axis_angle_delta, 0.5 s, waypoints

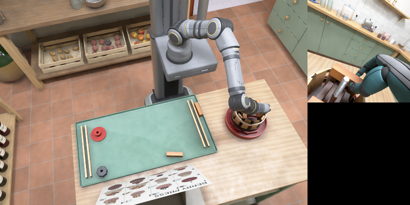R 525 233 154, -23 24 -94, 39 91 14, 6, tips 13 26 104, 13 52 105, 6 38 52. Base. Camera 942 -305 1128, -51 8 -85, 24 97 -5

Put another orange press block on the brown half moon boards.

position: 0.0 0.0 -1.7; rotation: -0.04 0.88 0.47 1.0; gripper: 0.0; thumb: 0.1 1.1 -0.4; index: 0.2 -1.2 -0.4; middle: 0.0 0.0 0.0
base: 0.0 0.0 0.0
